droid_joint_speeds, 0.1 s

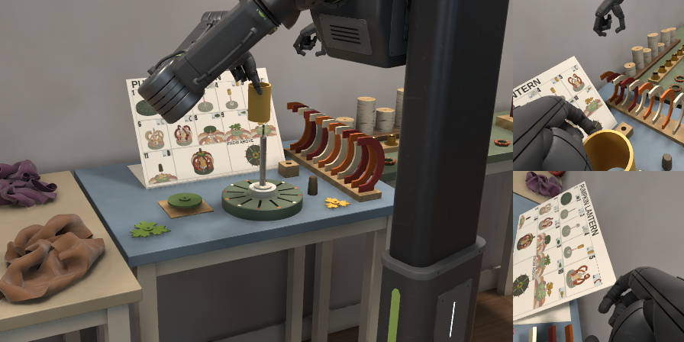R joints 87 64 -105 87 102 -37 -19, 573 -327 1112, 0 0 -100, 82 58 0, 15, tips 14 20 91, 15 59 92, 6 37 62, -8 34 55, -18 33 50. L joints 34 35 -50 119 57 -65 30, 413 6 1103, -27 -33 -90, -78 63 1, 33, tips 13 -7 105, 13 -69 105, 6 -37 54, -8 -35 48, -18 -35 44. Torso joints 930. Base. Camera -771 1034 1472, 71 -61 -35, -65 -76 1

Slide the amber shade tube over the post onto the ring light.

[0.00, 0.00, 0.00, 0.00, 0.00, 0.00, 0.00, 0.81, 0.000, 0.000, 0.000, 0.000, 0.000, 0.000, 0.000, 0.000, 0.000, 0.000, 0.000, 0.000, 0.000, 0.000, 0.000, -0.30, -0.04, -0.15, -0.36, -0.18, 0.44, -0.32, 0.78, 0.000, 0.000, 0.000, 0.000, 0.000, 0.000, 0.000, 0.000, 0.000, 0.000, 0.000, 0.000, 0.000, 0.000, 0.000, 0.000, 0.000, 0.000, 0.00]
